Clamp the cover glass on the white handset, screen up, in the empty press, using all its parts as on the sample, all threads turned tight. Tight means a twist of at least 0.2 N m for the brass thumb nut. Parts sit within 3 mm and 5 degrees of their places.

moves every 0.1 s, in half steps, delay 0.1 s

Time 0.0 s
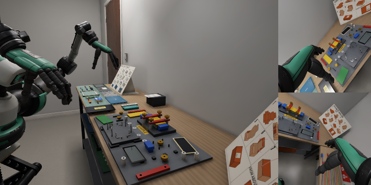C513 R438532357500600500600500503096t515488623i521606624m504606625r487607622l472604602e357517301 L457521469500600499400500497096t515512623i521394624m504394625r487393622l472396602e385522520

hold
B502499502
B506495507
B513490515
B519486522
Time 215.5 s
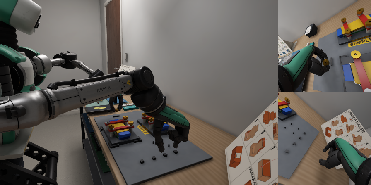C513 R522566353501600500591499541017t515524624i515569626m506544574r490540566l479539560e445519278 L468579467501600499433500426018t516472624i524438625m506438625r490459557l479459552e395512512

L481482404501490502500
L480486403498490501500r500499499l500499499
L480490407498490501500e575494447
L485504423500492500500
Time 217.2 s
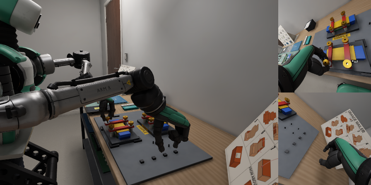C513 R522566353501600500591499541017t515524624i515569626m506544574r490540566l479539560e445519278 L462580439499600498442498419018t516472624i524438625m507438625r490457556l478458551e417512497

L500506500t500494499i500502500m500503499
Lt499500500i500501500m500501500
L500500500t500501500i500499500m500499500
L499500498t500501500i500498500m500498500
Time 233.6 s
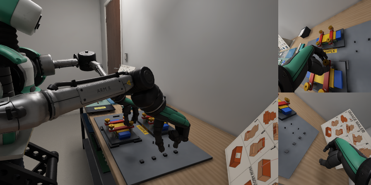C513 R522566353501600500591499541017t515524624i515569626m506544574r490540566l479539560e445520278 L491582432501600500442500419022t515472625i524435625m506436625r490460566l479461559e430513481

Li500504500m500502500
Li500504500m500499500
Lt500491498i499502499m500503498
Lt502479494i498506497m500509496r500500498l500499498
Lt502478493i498508497m500510496r500500497l501500497
Lt502478493i499510497m499510496l501499497
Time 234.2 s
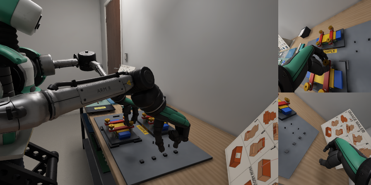C513 R522566353501600500591499541017t515524624i515569626m506544574r490540566l479539560e445520278 L491582432501600500442500419018t515471624i523437625m506438625r490460565l478461558e430513481

L500498500500516500500t502477492i499511497m499511496r500500497l501499498
L502498499500546500500r500500497l501499498
L502498499499566498500l500500498e466484548
L500498500499574498500t503475491i498511496m500512495r500500497l500500498
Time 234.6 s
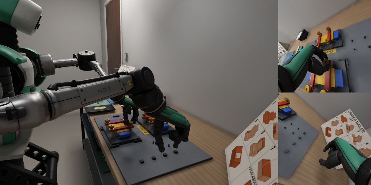C513 R522566353501600500591499541017t515524624i515569626m506544574r490540566l479539560e445520278 L491582432501600499426500433017t515470624i524438625m506439625r490460561l479460555e426511487

L502498499500574500500t503473490i498512496l500500498
L502498499500574500500i498513495m500512494r500499497l500499498e459494545
L502498499500574500500t503471488m499513494l500499498
L502498499500574500500t504468486i497515494m499514493
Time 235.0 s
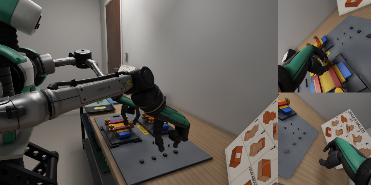C513 R522566354501600500591499541017t515524624i515569626m506544574r490540566l479539560e445520278 L491582432501600499402501481016t515470624i524438625m506439625r490459558l479459552e417510497

L501498497500574500500t503475491i498511496m499510496r500499498l500499499e466494529
L501500497500574500500t502478492i498510496m500509496l500499499
L499500498498572501500i499511496r499499499
L499500498498572501500r499498499
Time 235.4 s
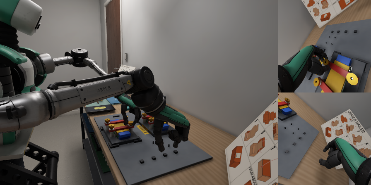C513 R522566354501600500591499541017t515524624i515569626m506544574r490540566l479539560e445520278 L491582432501600499406501534016t515470624i523438625m506440625r490458556l478458551e412509501

L499500498500572500500t502477492
L498500497499570498500t502478492r500499500
L496500498500572500500t502476491i498512496
L496500498498574501500
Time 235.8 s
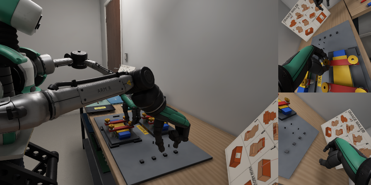C513 R523566354501600500591499541017t515524624i515569626m506544574r490540566l479539560e445520278 L492582432501600498433502575016t516470624i524438625m506440625r490457556l478458551e412516502

L496500498498576501500t502473490i497514495m500511495
L496498498499576498500t502470488i497515495m500513494e536534470
L496498498500576500500t502469487i497516494
L496498498500576500500
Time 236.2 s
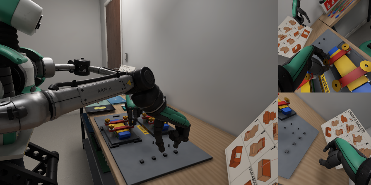C513 R523566354501600499591499541017t515524624i515569626m506544574r490540566l479539560e445520278 L492582432500600497487503599016t516469624i523437625m507440625r490457556l478458551e419524496

L496498498500576500500i498517494e548510444
L495498499502576499500
L495498499503564501500
L495498499503538501500
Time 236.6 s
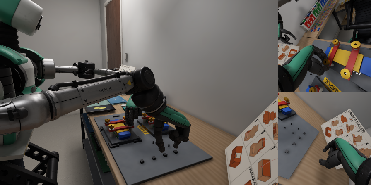C513 R523566353501600500591499541017t515524624i515569626m506544574r490540566l479539560e445520278 L492582432500600497538503593015t517470624i523437625m507441624r490457556l478458551e428526484

hold
hold
L497498499500500500500
Lt499469487m499510495
